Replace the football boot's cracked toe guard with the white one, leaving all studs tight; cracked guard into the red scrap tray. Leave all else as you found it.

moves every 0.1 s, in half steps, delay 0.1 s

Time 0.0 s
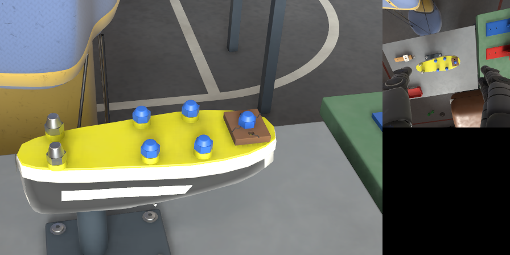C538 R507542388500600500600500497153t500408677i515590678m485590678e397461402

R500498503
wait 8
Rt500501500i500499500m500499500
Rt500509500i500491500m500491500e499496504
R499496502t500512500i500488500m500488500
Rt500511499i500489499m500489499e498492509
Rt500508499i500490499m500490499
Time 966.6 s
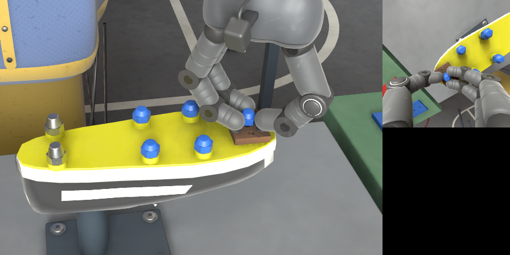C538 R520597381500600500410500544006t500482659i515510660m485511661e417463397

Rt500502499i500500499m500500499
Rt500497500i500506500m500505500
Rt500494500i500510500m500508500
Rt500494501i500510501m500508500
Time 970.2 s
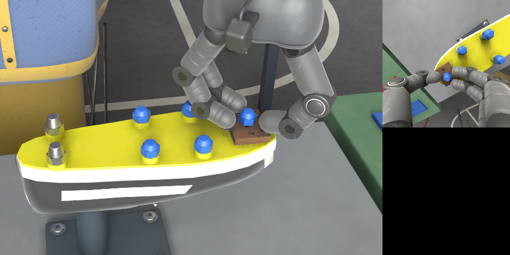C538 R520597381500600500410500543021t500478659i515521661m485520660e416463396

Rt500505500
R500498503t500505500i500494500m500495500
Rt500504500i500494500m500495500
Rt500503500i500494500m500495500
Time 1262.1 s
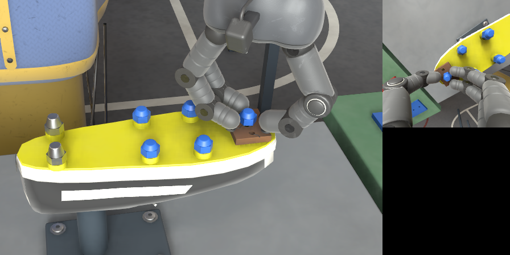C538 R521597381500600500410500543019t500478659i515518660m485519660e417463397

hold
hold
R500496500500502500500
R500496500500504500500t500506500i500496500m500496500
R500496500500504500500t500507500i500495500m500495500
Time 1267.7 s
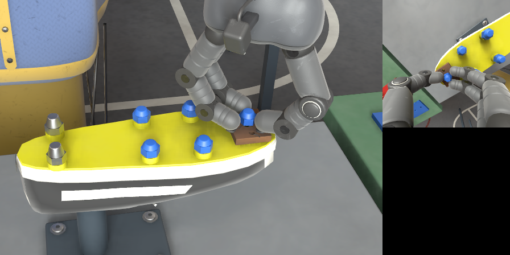C538 R521597380500600500411500545010t500483659i515515660m485516660e416464396

Rt500499499i500495500m500494499
Ri500495500m500494499
Ri500500499m500494499
R502498501500498500500t500503499i500500499m500498499
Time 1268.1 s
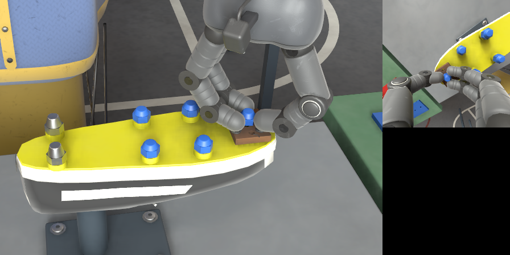C538 R520597380500600500411500545005t500483659i515510660m485512661e416464396

R502498501500496500500t500505498i500499499m500498498
R502498501499496502500i500498499
Rt500500499i500499500m500498500
R500498503500498500500t500497500i500501500m500500501
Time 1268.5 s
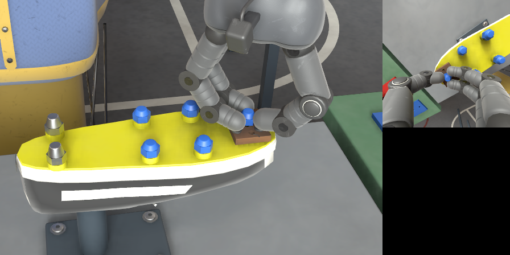C538 R521597380500600500410500543004t500485658i515510660m485513661e417464397

R499498502t500496500i500502500m500501500
Rt500495500i500504500m500503500
Rt500495500i500505500m500504500
Rt500496500i500508500m500510499
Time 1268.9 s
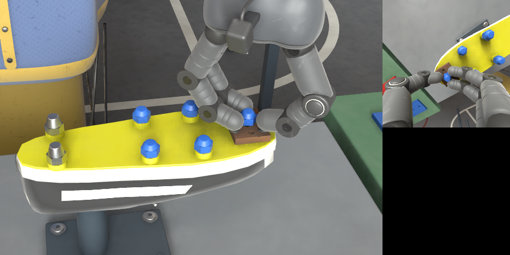C538 R521597380500600500409500542013t500479658i515514660m485514661e417464396

Rt500499500
Rm500508499
Rm500501500
Rm500498500
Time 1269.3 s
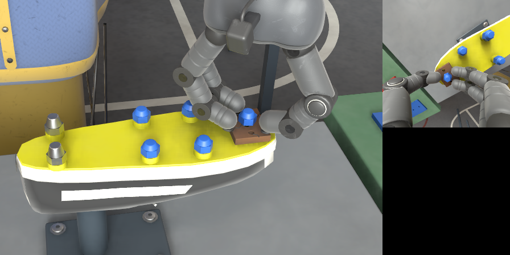C538 R520597380500600500409500542021t500478658i515520660m485522660e417464396

hold
R500498503500504500500
R500498503500508500500t500503500i500497500m500497500
Rt500505500i500495500m500495500
Rm500495500
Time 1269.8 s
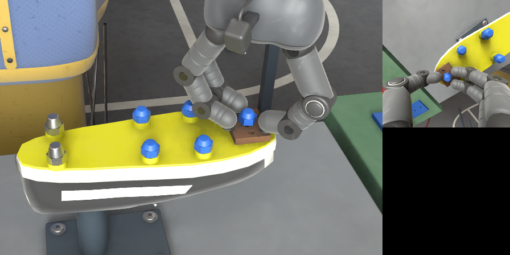C538 R521597380500600500411500546015t500481658i515518660m485519660e416464396

Rt500503500i500495500m500495500
Rt500503500i500495500m500495500
Rt500503500i500495500m500495500
Rt500503500i500495500m500495500
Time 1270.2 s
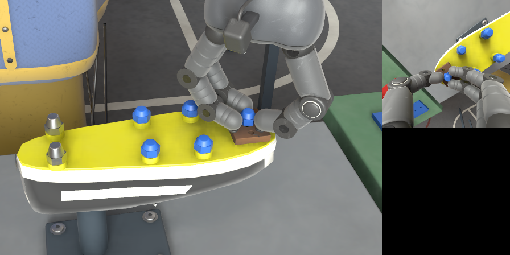C538 R521597380500600500411500546006t500484659i515512660m485514660e416464396

R500498503t500498500i500495500m500495500
Ri500501500m500494500
R500498503500498500500t500501499i500499499m500498499
R500498503500496500500t500504498i500498498m500498497
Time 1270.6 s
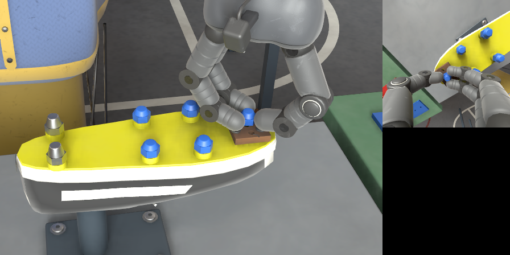C538 R520597381500600500411500545006t500483659i515511660m485511661e416464396

R502498501500494500500t500506498i500496498m500498497
Rt500503499i500499499m500500498
Rt500497500i500505500m500505500
Rt500493501i500509500m500508500
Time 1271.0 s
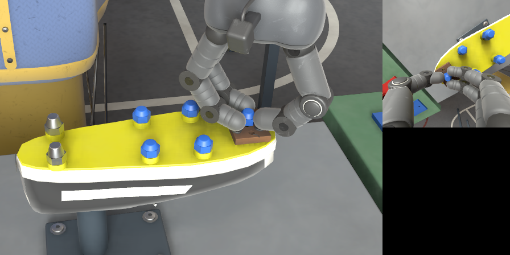C538 R521597381500600500410500543004t500485658i515511660m485512660e417464396

Ri500509500m500508500
Rt500496500i500507500m500506500
Ri500503500m500503500
Rm500501500
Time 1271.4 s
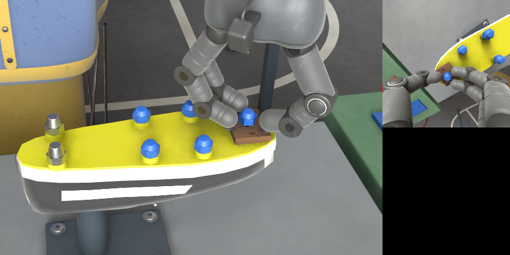C538 R521597381500600500410500543021t500478658i515521660m485521660e417464396

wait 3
R499498502498502499500
R499498502498504499500t500504500i500496500m500496500
R498498503500504500500t500505500i500495500m500495500
R500498503t500505500i500495500m500495500
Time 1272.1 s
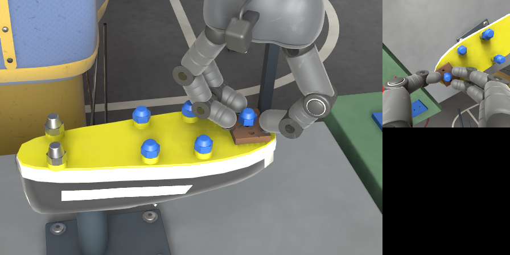C538 R521597380500600500410501544019t500479658i515520660m485520660e416464396

Rt500503500i500495500m500495500
Rt500503500i500495500m500495500
Rt500503500i500495500m500495500
Rt500501500i500495500m500495500
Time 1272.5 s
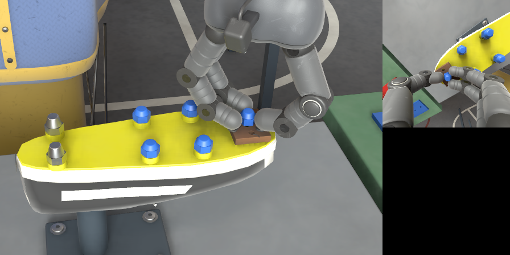C538 R521597381500600500411500545008t500484658i515514660m485514660e416464396

Rt500498500i500499500m500494500
Rt500500499m500499499
R499498502500498500500t500503499i500498499m500499499
R500500503500496500500t500505498i500497498m500498498
Rt500503498
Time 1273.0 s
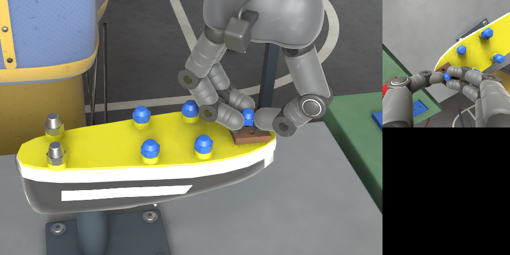C538 R521597381500600500410500543004t500485658i515511660m485511661e416464396

R499498502t500500499i500499500m500499500
Rt500498500i500502500m500501500
Rt500497500i500503500m500503500
Rt500496500i500505500m500504500
Rt500495500i500505500m500505500
R500498503500498500500i500507500m500509500
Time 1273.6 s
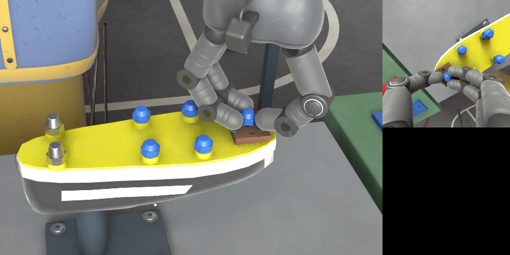C538 R520597381500600500410500543010t500482658i515513660m485514660e416464396

Rm500506500
hold
hold
hold
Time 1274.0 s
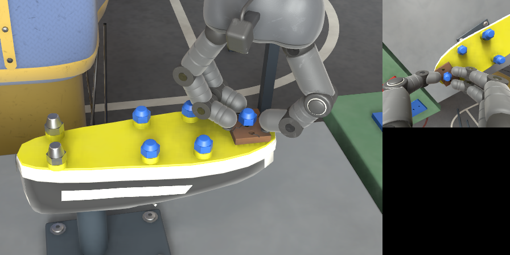C538 R521597381500600500409500542021t500478658i515520660m485521661e416464396

R500498500500504500500
R500498500500506500500t500505501i500496500m500495500
Rt500506501i500495500
Ri500495500m500494499
Rt500504500i500495500m500494500
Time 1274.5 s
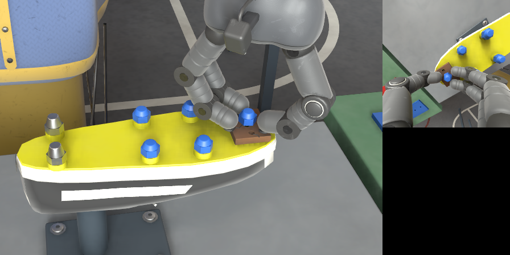C538 R521597380500600500411500545014t500481659i515518660m485518661e416464396

Rt500503500i500495500m500495500
Rt500504500i500495500m500495500
Rt500498499i500495500m500494499
Ri500499500m500494499
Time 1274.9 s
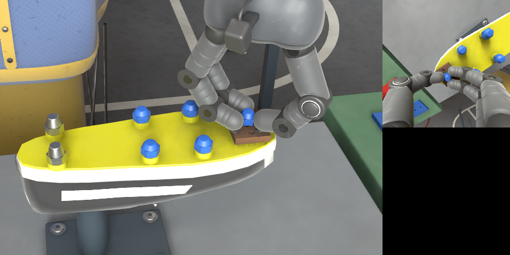C538 R521597380500600500411500545005t500485659i515512660m485513661e416464396

Rt500502498i500499499m500498498
R502498501500498500500t500506498i500499499m500498498
Rt500507498i500497498m500496497
R500498503499496502500t500503499i500498499m500497499
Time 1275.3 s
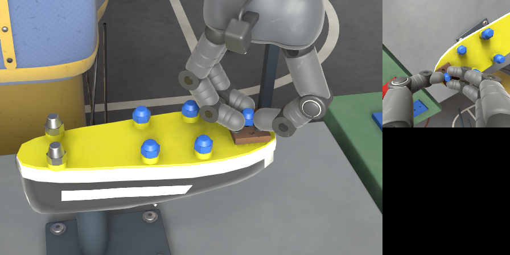C538 R521597381500600500410500544004t500485658i515511660m485512661e416464396

Rt500499500i500499500m500499500
Rt500497500i500501500m500501500
Rt500496500i500502500m500502500
Rt500496500i500504500m500503500
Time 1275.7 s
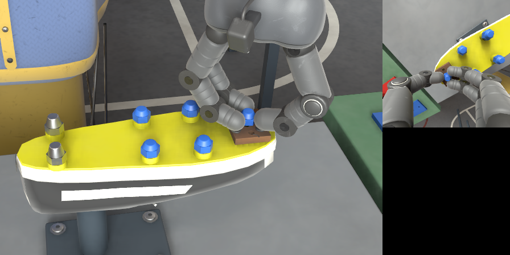C538 R521597381500600500410500543006t500483659i515511660m485512661e417464397

Rt500495500i500505500m500505500
Rt500496500i500509500m500509500
Rt500498500i500507500m500509499
Ri500504500m500504499
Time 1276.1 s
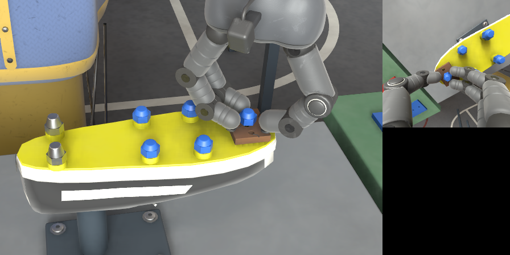C538 R521597381500600500410500543018t500478659i515518660m485519661e417464397

hold
Rm500499500
Rm500499500
R499498502500502500500
R499498502500504500500t500505500i500496500m500496500
Ri500495500m500495500
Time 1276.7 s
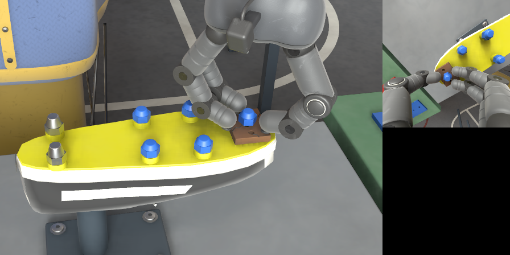C538 R520597381500600500410500544020t500478659i515520660m485521660e417464397

R502498501498502499500i500495500m500495500
Rt500503500i500495500m500495500
Rt500503500i500495500m500495500
Rt500503500i500495500m500495500
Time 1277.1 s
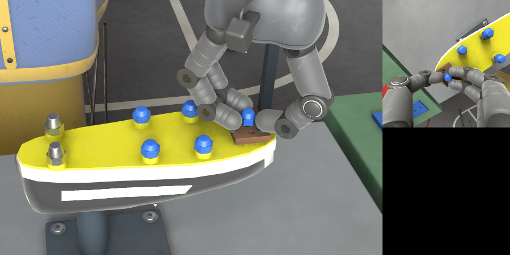C538 R521597380500600499411500545008t500484659i515514660m485514660e417464396

Rt500504500i500495500m500495500
Rt500499500i500500499m500495500
R499498502500498500500m500494499
Rt500501499i500498499m500498499
R500498503500498500500t500505498i500496499m500498498
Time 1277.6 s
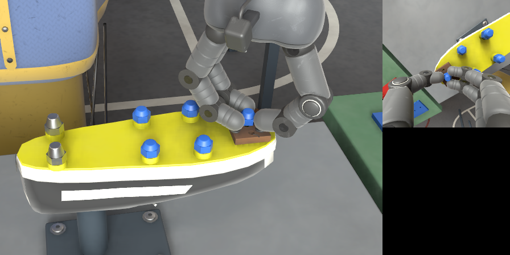C538 R521597381500600499410500544006t500484659i515512660m485512661e417464396

R502498501500498500500i500496499m500497498
Rt500502498i500500499m500500498
R499498502500498500500t500496499i500506500m500505499
Rt500493500i500509500m500508499
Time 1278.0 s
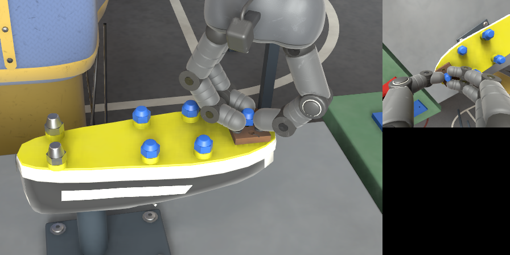C538 R521597380500600499410500543004t500485659i515511660m485512661e417464396

Rt500493500i500509500m500508500
hold
Rt500499500
R500498503
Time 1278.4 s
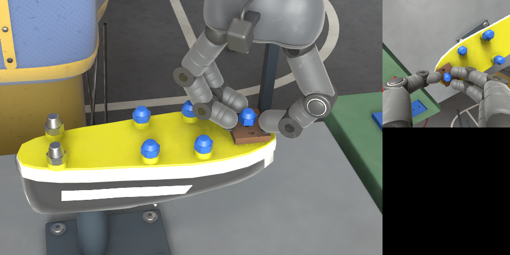C538 R521597380500600499409500542020t500478658i515520660m485520660e417464396

hold
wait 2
R500498503500504500500
R500498503500506500500t500505500i500496500m500496500
Rt500506500m500495500
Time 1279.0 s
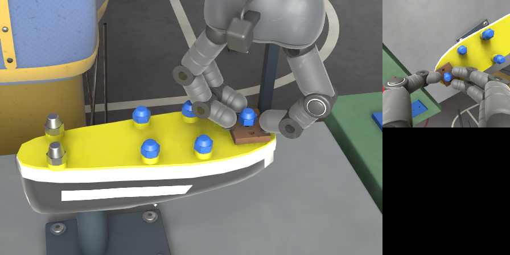C538 R521597381500600500410500544020t500478658i515521660m485521660e417464396

Ri500496500m500495500
Rt500504500i500495500m500495500
Rm500495500
Rt500498500i500495500m500495500
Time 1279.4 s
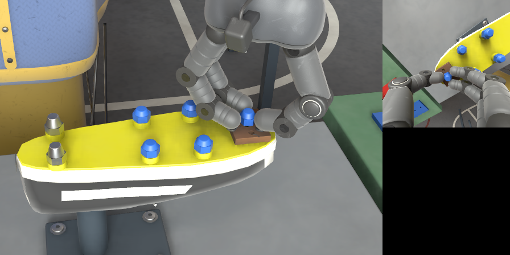C538 R521597381500600500411500545008t500484659i515515660m485515660e417464396

Ri500495500m500495500
Ri500495500m500495500
Rt500501500i500501500m500498500
R502498501500498500500t500503499i500500499m500499498
R502498501500496500500t500504498i500498498m500498497
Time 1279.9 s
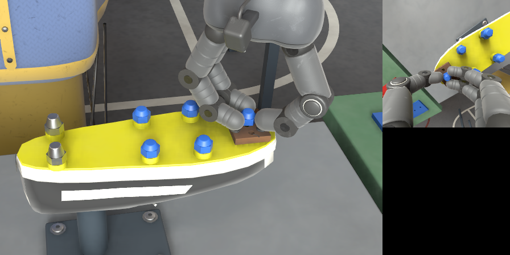C538 R520597381500600500411500545006t500482659i515511660m485511661e416464396

Rt500504497m500497497
R500498503500498500500t500501499i500500499m500499499
Rt500497500i500505500m500505500
Rt500494501i500508501m500509501
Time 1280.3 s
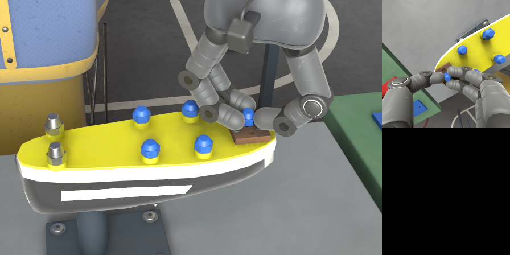C538 R521597381500600500410500543004t500485658i515512659m485511660e417464396

Rt500494501i500508501m500509500
hold
R499498502m500502500
hold
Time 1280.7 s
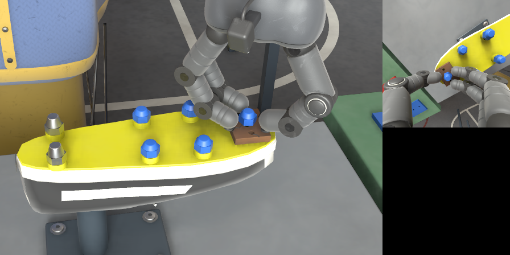C538 R521597381500600500410500543019t500479658i515520660m485520660e417464396

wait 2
R499498502500502500500
R499496502500504500500t500505500i500495500m500496500
R499496502500504500500t500506500m500495500
Ri500495500m500495500
